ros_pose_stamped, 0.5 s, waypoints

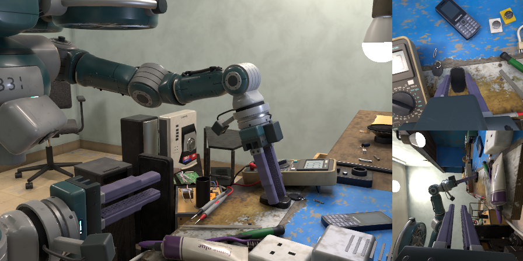R 448 -31 107, 14 99 0, -5 1 -100, 14. L 548 233 22, 34 -1 -94, -4 -100 0, 33. Camera 731 -412 290, -47 85 -22, 87 48 0
right_pose: {position: {x: 0.4480, y: -0.0312, z: 0.1073}, orientation: {x: -0.704, y: 0.066, z: -0.030, w: 0.706}}
right_gripper: {position: 0.0140}
left_pose: {position: {x: 0.5484, y: 0.2332, z: 0.0217}, orientation: {x: 0.984, y: -0.019, z: 0.174, w: 0.003}}
left_gripper: {position: 0.0332}

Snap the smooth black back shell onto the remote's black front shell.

right_pose: {position: {x: 0.4481, y: -0.0314, z: 0.1070}, orientation: {x: -0.704, y: 0.066, z: -0.030, w: 0.706}}
left_pose: {position: {x: 0.5465, y: 0.2331, z: 0.0136}, orientation: {x: 0.985, y: -0.024, z: 0.173, w: 0.004}}
left_gripper: {position: 0.0251}
